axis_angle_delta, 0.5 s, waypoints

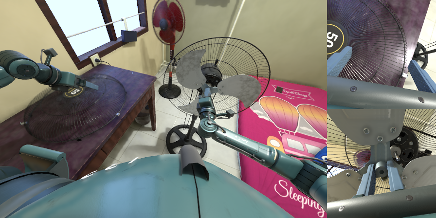R 566 -118 885, 100 -8 3, -2 -50 -87, 23. L 439 458 932, 61 -2 -79, 1 -100 4, 110. Base. Head 11 49. Camera 106 16 1245, 65 13 -75, 20 -98 0

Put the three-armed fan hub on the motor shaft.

right position: 1.8 -0.9 -2.9; rotation: 0.00 0.01 1.00 0.5; gripper: 1.3
left position: 0.0 0.0 0.0
base: 0.0 0.0 0.0
head: 0.0 -0.2
